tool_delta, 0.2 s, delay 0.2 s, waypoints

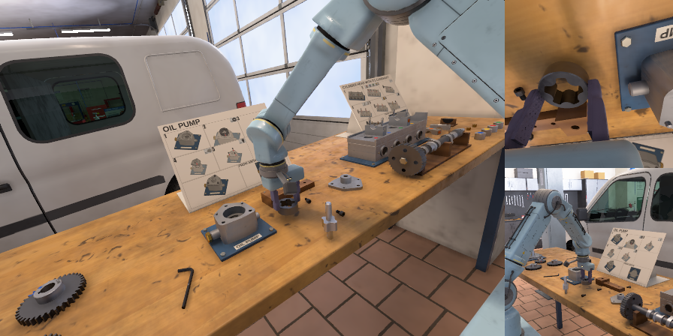R 18 303 521, 0 100 -1, -87 -1 -49, 54. Base. Camera 351, -6 35 94, 99 16 0

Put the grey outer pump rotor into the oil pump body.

R489563440501500500491 B500499500
